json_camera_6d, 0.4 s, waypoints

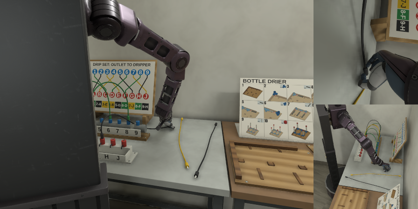R 77 123 1109, 59 61 53, -51 -23 83, 12, tips 14 22 90, 14 57 92, 5 37 62, -8 34 55, -18 33 50. Base. Camera 420, -1 -96 -27
{"arm": {"position": [0.077, 0.123, 1.109], "rotation": [-0.629, 0.756, -0.181, -0.510, -0.226, 0.830], "gripper": 0.012, "thumb": [0.014, 0.022, 0.090], "index": [0.014, 0.057, 0.092], "middle": [0.005, 0.037, 0.062], "ring": [-0.008, 0.034, 0.055], "little": [-0.018, 0.033, 0.050]}, "base": [0.000, 0.000, 0.000]}

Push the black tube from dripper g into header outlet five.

{"arm": {"position": [0.077, 0.123, 1.109], "rotation": [-0.629, 0.756, -0.181, -0.510, -0.226, 0.830], "gripper": 0.003, "thumb": [0.014, 0.027, 0.090], "index": [0.016, 0.049, 0.092], "middle": [0.005, 0.037, 0.063], "ring": [-0.008, 0.034, 0.055], "little": [-0.018, 0.033, 0.049]}, "base": [0.000, 0.000, 0.000]}
